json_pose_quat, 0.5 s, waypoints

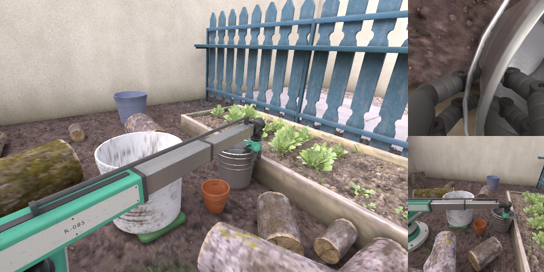R 1110 310 204, 0 9 -100, -9 99 9, 1, tips 19 -1 145, 18 16 142, -18 14 142, -18 -1 143. Camera 222 -512 849, 51 77 -38, 84 -55 1
{"arm": {"position": [1.110, 0.310, 0.204], "rotation": [0.001, -0.045, 0.998, 0.047], "gripper": 0.001, "thumb": [0.019, -0.001, 0.145], "index": [0.018, 0.016, 0.142], "middle": [-0.018, 0.014, 0.142], "ring": [-0.018, -0.001, 0.143]}}

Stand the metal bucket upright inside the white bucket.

{"arm": {"position": [1.109, 0.310, 0.211], "rotation": [0.002, -0.045, 0.998, 0.047], "gripper": 0.000, "thumb": [0.019, 0.023, 0.128], "index": [0.018, -0.010, 0.131], "middle": [-0.018, -0.012, 0.130], "ring": [-0.018, 0.028, 0.123]}}
